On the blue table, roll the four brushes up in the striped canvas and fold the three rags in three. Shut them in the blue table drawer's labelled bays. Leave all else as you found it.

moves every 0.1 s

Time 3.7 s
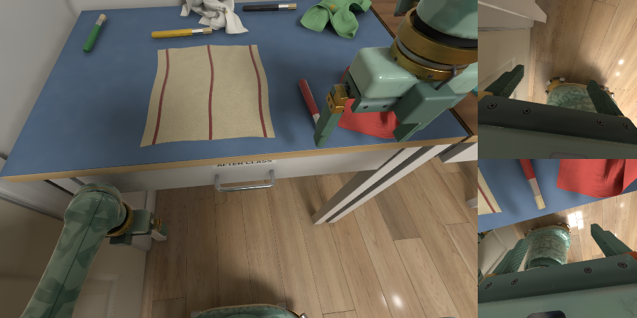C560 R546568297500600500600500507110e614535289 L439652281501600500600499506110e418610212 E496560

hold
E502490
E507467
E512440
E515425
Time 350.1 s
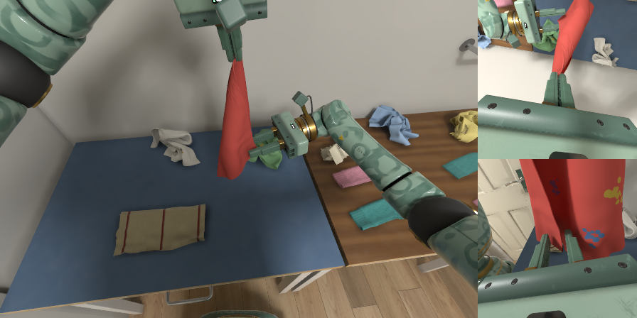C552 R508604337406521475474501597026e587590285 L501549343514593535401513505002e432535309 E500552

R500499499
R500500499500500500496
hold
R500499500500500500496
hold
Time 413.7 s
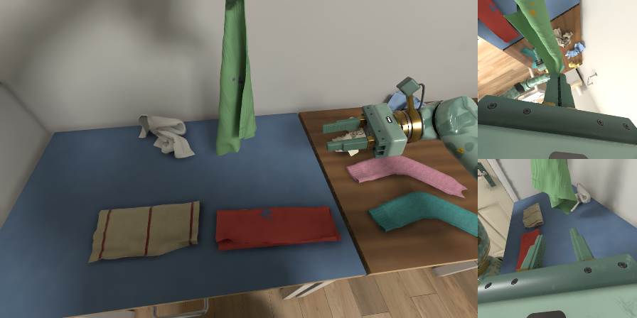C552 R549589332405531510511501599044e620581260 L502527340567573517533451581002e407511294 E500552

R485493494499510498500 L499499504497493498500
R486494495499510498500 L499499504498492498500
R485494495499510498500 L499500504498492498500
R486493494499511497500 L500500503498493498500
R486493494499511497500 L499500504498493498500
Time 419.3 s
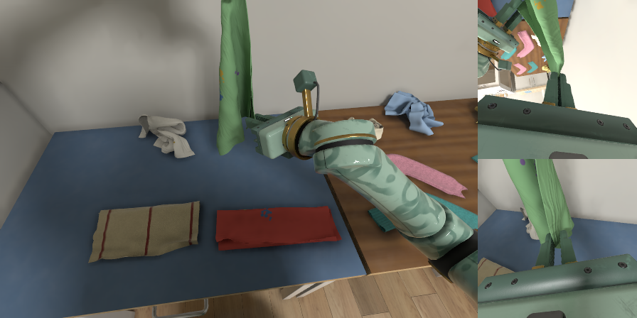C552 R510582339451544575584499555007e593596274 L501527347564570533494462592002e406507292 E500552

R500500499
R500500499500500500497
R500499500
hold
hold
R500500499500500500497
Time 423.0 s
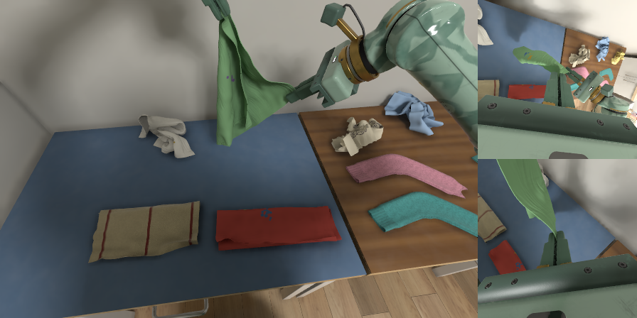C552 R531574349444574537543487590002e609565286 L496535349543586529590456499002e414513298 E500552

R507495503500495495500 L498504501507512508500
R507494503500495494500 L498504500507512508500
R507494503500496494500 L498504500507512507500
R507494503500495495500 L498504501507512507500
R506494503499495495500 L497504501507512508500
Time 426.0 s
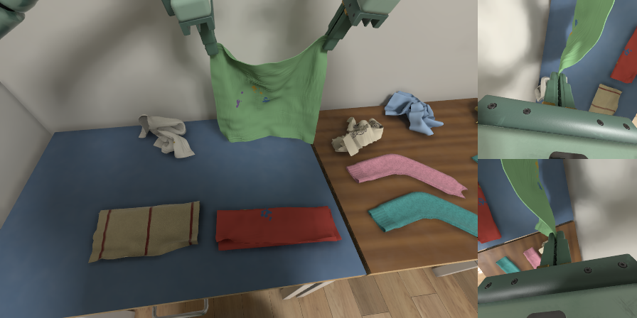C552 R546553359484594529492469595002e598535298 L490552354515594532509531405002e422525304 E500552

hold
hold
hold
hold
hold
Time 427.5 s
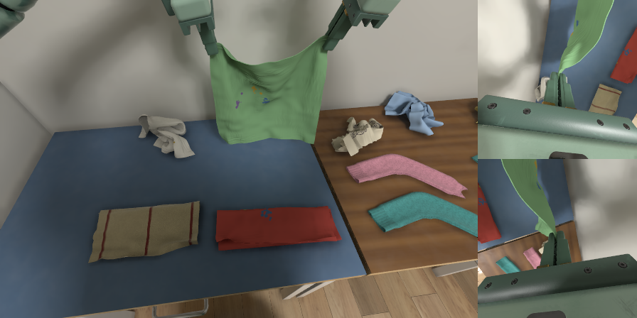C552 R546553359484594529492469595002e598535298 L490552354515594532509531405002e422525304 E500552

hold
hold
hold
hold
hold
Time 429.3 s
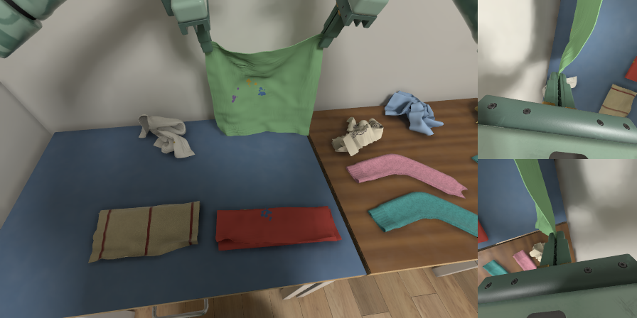C552 R547556370483593531491467594002e593538301 L487555364511593534508534406002e425528305 E500552

R501501507 L497501507
R500501503 L498500503
hold
hold
hold
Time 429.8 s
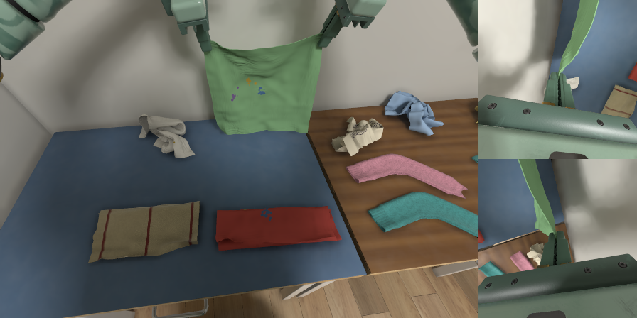C552 R547557371483593532491466594002e592539301 L486556366511593535508534406002e425528305 E500552

hold
hold
hold
hold
hold
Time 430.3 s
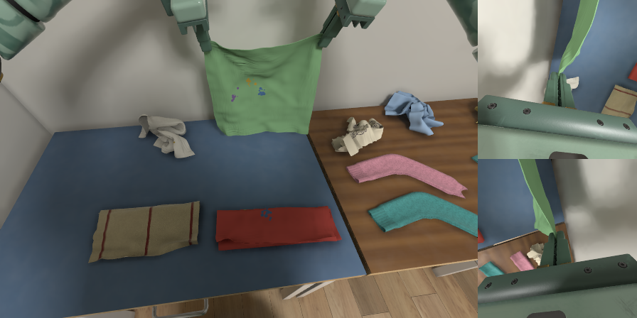C552 R547557371483593532491466594002e592539301 L486556366511593535508534406002e425528305 E500552

hold
hold
hold
hold
hold
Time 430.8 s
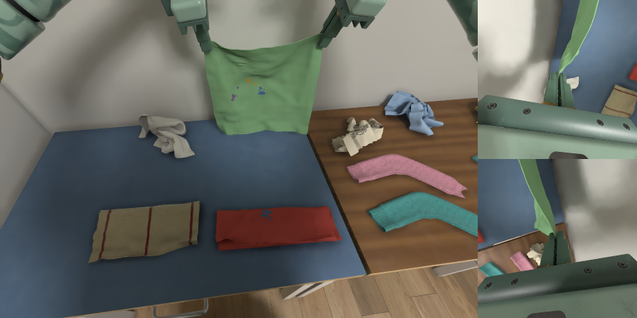C552 R547557371483593532491466594002e592539301 L486556366511593535508534406002e425528305 E500552

hold
hold
hold
hold
hold
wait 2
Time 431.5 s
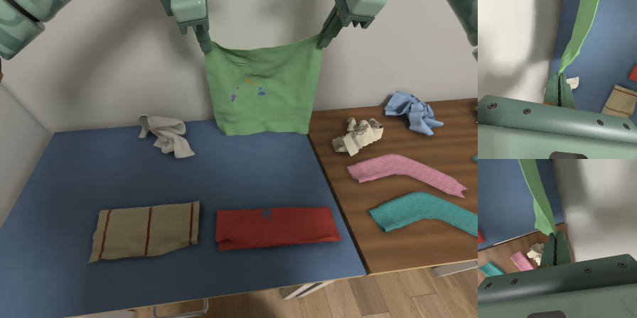C552 R547557371483593532491466594002e592539301 L486556366511593535508534406002e425528305 E500552

hold
hold
hold
R501504499 L500504499
R501509499499500500500 L499510499499500500500
R502515498498500499500 L499515497498500500500
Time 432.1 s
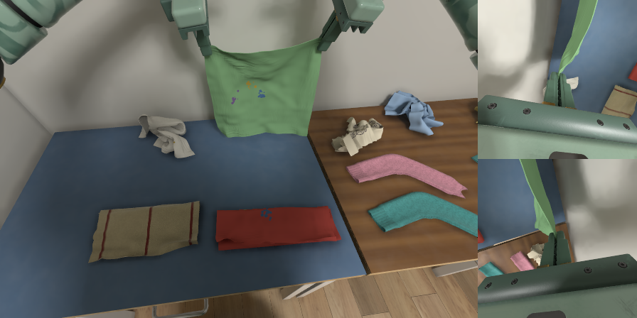C552 R548559371483593531491467594002e593540301 L486559365511594534508533406002e425530305 E500552

R502518496497500499500 L499518495497500500500
R502519490497500500500e505514497 L500519490497500500500
R503518485496500500500 L501518485496500499500
R503517482496500499500 L501516481496500499500
R502515480496500499500 L501515480496500500500
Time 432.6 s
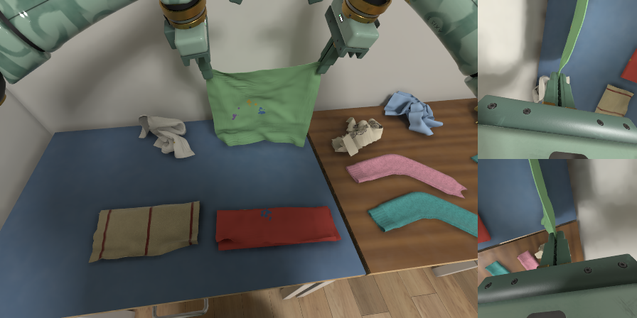C552 R549570365484595525491473596002e596546299 L486569359512595528509527404002e421535305 E500552

R502514478495500500500 L502514479495500500500
R503513478495500500500 L502512478495500500500
R503512477495500500500 L502512477495500500500
R502511477495500499500 L502511477495501500500
R502511477495500499500 L502511477495500499500
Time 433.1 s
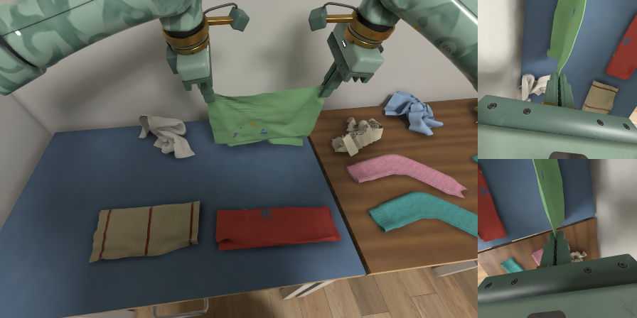C552 R550576353485597518491481598002e603549295 L487575347512597520509519402002e417537304 E500552

R502511477495499500500 L502511477495500499500
R503511477495499500500 L502511477496500500500
R503511477495500499500 L502510477496500500500
R502511477496500499500 L502511477496500500500
R502511478496500500500 L502511478496501500500
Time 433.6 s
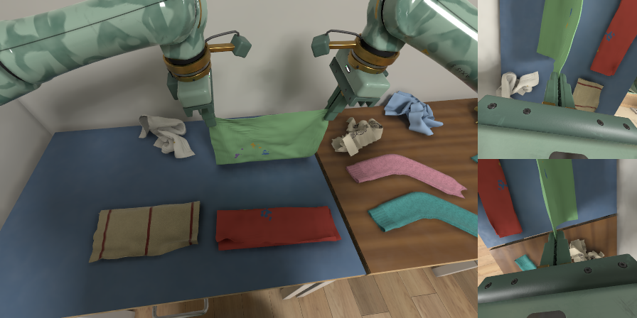C552 R551583341486598510491489599002e609550291 L488582335512598513509512401002e414539303 E500552

R502511478496500500500 L502511478496500500500
R503512478496500500500 L502512478496500499500
R502514480496500500500 L502514480496500499500
R502515482496500500500 L502515482496500500500
R502517484495500499500e503511495 L502517484495500500500
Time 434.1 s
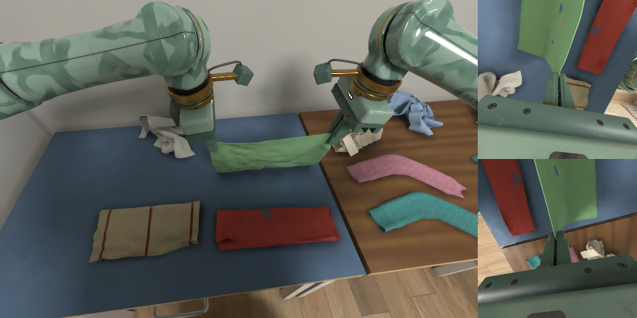C552 R552590330486599503491496599002e614553286 L489589325513599506509504401002e412542302 E500552

R502519486495500499500 L502519485495500499500
R501521487495500499500 L501520487495500499500
R501522488495500500500 L500521488495500500500
R501521488495500500500 L501522488495500500500
R501521489494500499500 L501522488495500499500
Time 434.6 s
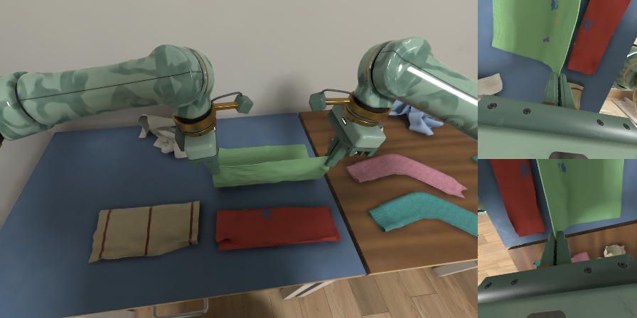C552 R553602323487599493491505599002e615559283 L490601318514599496509495401002e412549301 E500552

R501521489494500499500 L501521489494500499500e500519497
R501520489495500500500 L501520490494500499500
R501516491496500500500 L501516491495500500500
R501511494497500500500 L500511493497500500500
R500506496498500499500 L500506496
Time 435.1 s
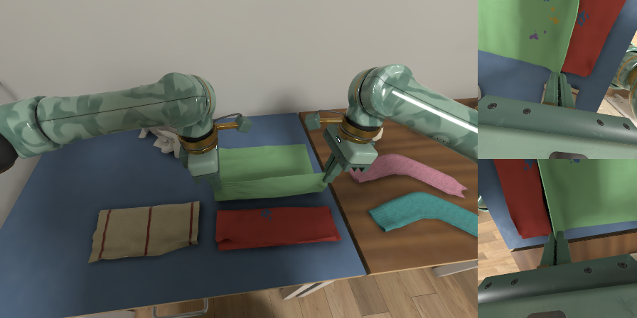C552 R553610319487598485491514599002e615563281 L490609313515598488509486401002e412557300 E500552

hold
R500499499500500500500
hold
hold
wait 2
R500501503497500499500 L500501502497501501500
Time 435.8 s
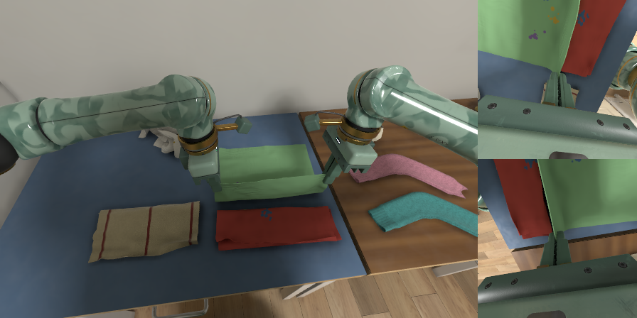C552 R553610319488598485491514599002e615563281 L490610313515598488509486401002e412557300 E500552

R499503506494499497500 L500503505493501501500
R499506510491499495500 L499506510490501502500
R499508513489499495500 L498508512488501503500
R499509513488499496500 L499509512487501502500
R499509512489500497500 L499510512488500501500
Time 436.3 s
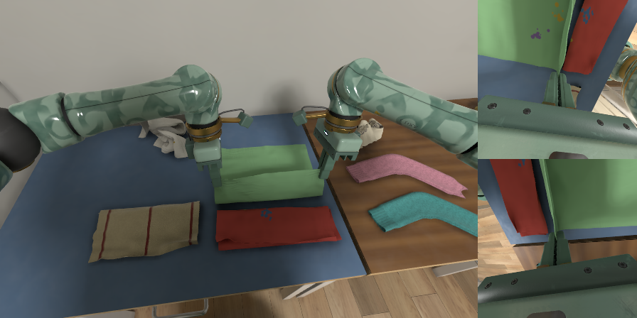C552 R553614324495594468491532594002e605562290 L490613318511595469508468405002e419558302 E500552

R498510511489500498500 L499511511489500499500
R498512511489500498500 L499512510489500499500
R499513511490500498500 L499513510490500499500
R499513511491500499500 L499514510490500499500
R499514510491500499500 L500515510490500499500
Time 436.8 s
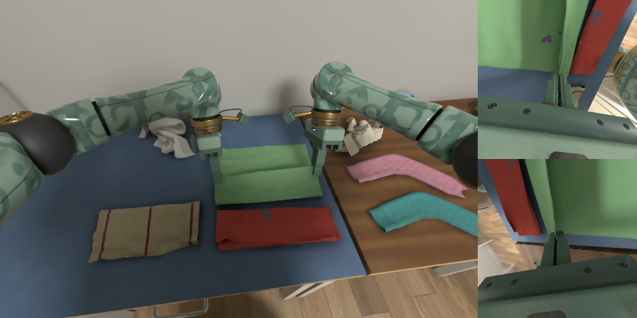C552 R552621330497586449492551586002e591563298 L489620324512586450508449414002e429561304 E500552

R499515509491500499500 L500515509491500499500
R499512507493500499500 L499512506494500499500
R500507503496500499500 L499508503496500500500
R500503501 L500504501498500500500
hold
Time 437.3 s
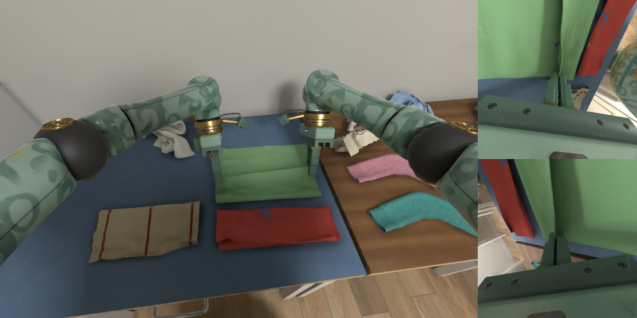C552 R552627333498580439493560579002e578564301 L489626327512580441507440420002e440564304 E500552

hold
L499499499
hold
hold
R500499499500500500512 L500499500500500500512
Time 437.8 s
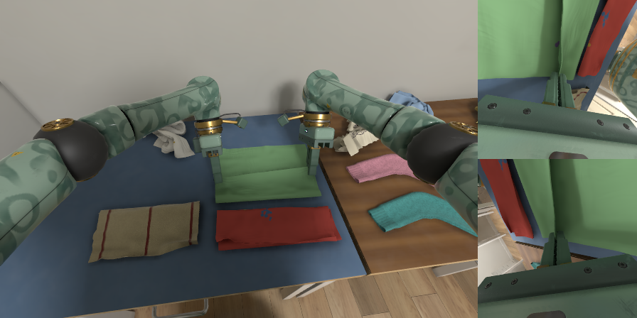C552 R552627333498580440493560580002e578564301 L489626327512580441507440420002e439565304 E500552

hold
hold
L500500499
hold
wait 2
R500498502 L500497502
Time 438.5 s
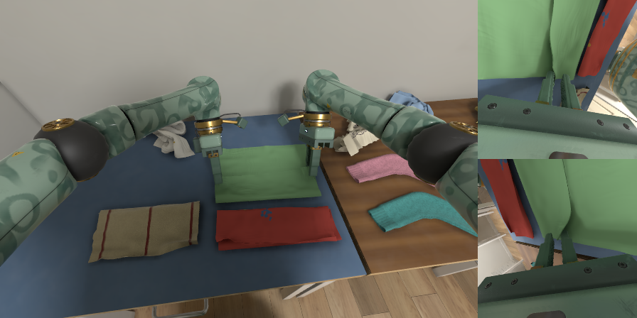C552 R552627333498580440493560580014e578564301 L489626327512580441507440420014e439565304 E500552

R500495506501500500500 L500495505501500500500
R499492510502500500500 L499493509502500500500
R499491512503499500500 L498491512503500501500
R499490513506500500500 L499490514506500501500
R499490514508500501500 L499490514508500501500
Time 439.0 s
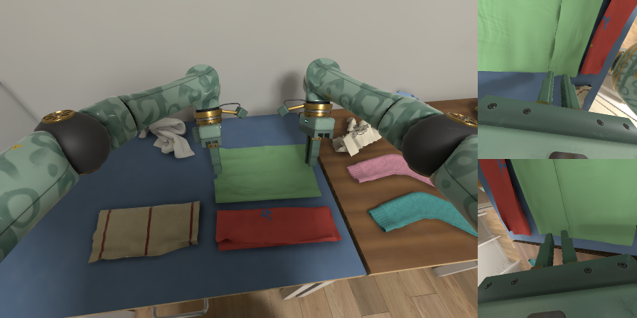C552 R552622339498584445492555583014e575562303 L489622333512584446508445417014e441561304 E500552

R499490514510500501500 L499490514510500501500
R498491514511500501500 L499490514511500501500
R499492512509500501500 L498492512509500501500
R499494508506500501500 L499494508506500501500
R499497504 L500497504504500500500
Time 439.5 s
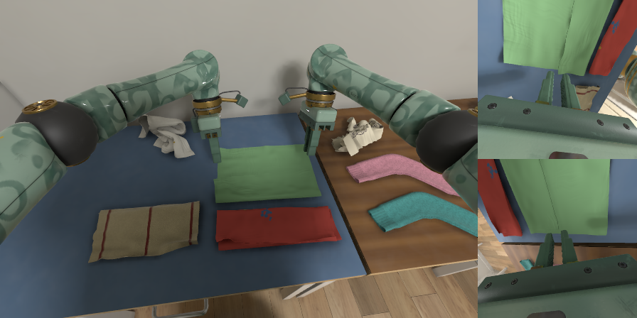C552 R551619346496591458491542591014e579559303 L488618340510591459508459409014e438558305 E500552

R499499501502500500500
hold
R501499499500500500500
hold
hold
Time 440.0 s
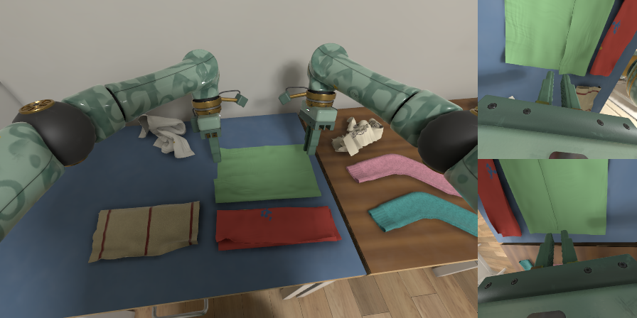C552 R551619346496591459491541591014e580559302 L488618340510591460508460409014e437558305 E500552

R499500504504500500518 L500500505503500501518
R499501510508500500500 L500500511507500501500
R499502516512500500500 L501499517512499502500
R498502521515500500500 L501500522516499502500
R498503524517500500500 L502501525517500502500
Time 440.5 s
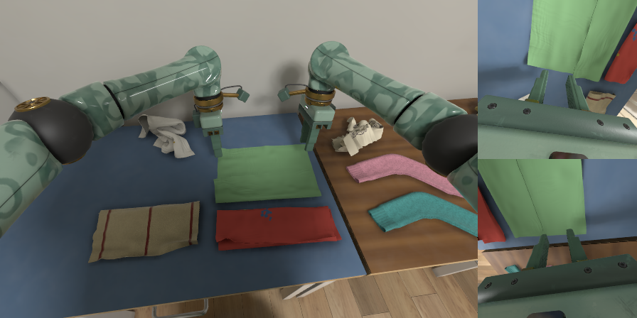C552 R550620354497597477491523597032e582561302 L488618348508597479509478403032e436557306 E500552

R498505524517499500500 L502502525516500503500
R498509520514499499500 L502506521513500502500
R499513514509500498500 L501510515510500501500
R499515508504500498500 L499511510
R500513504502500498500 L499510506502500501500
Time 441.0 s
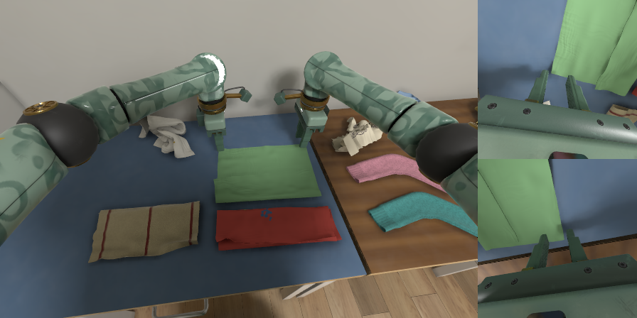C552 R550626362500600494491506599032e581564301 L489622357506600496510495401032e438558305 E500552

R501507501 L500506503
R501502500 L501501500501500500500
hold
hold
R499500499 L501502500
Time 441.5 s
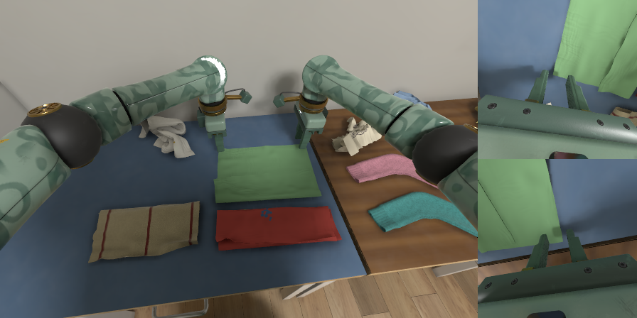C552 R550627362500600495491505599032e580565301 L489623358505600497510496401032e439559305 E500552

R500501500 L502504500500500501500
R500503500 L503505499
R500503500 L504507499499500502500
R499503500 L504508500499501502500
R500503500 L504508500499501502500
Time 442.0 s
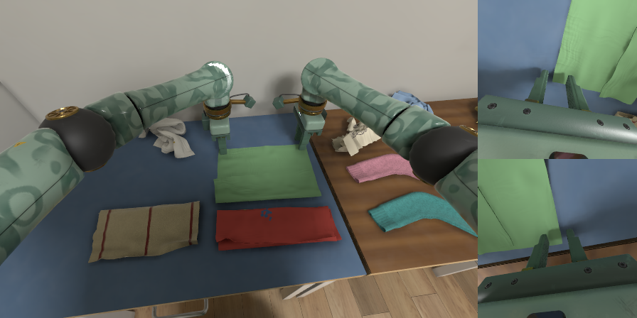C552 R550629363500600495491505599032e580565301 L491627358503600495509495401032e444560305 E500552

R500503500 L503506500500500502500
R500502500 L502504500
L502502499500500501500
hold
L500499500
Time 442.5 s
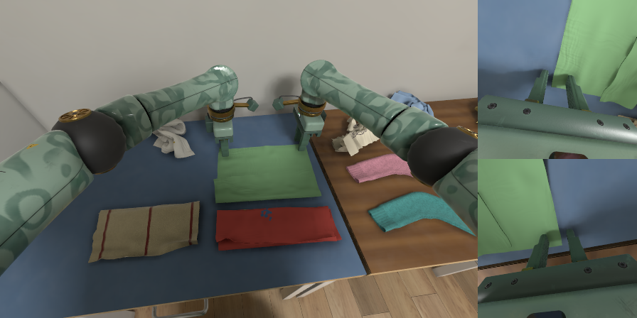C552 R550630363500600495491505599032e579566301 L492629358500600495509495401032e447561304 E500552

hold
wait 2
R500500500 L500500499
R500502500 L500502499
R500502499 L500503499
R500502499 L500502499
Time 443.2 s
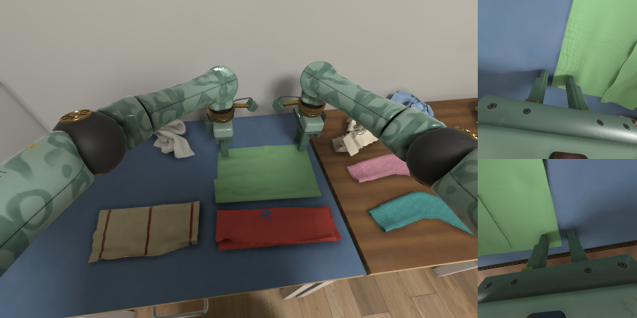C552 R550631363500600495491505599032e579566301 L492630358500600495509495401032e448561304 E500552

R500502499 L500502499
R500503499
hold
hold
hold
R500503499499500500496 L500503499499500500496
